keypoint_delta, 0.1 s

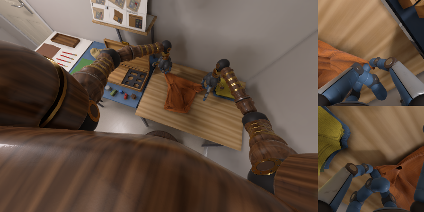R 439 867 520, -1 100 -4, -95 0 31, 0, tips 0 -7 177, 140 0 161, 0 12 179, 26 0 113. L 51 852 688, 0 100 0, -95 0 32, 1, tips 0 8 177, -26 0 114, 0 -13 180, -140 0 160. Base. Head 18 69. Camera 931, 0 93 36, 100 0 0

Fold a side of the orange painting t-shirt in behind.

R500493501t500503498i500500500m499493497r500500501 L501497500503500499495500502t500495497i500500500m500508496r500500500 B500500500
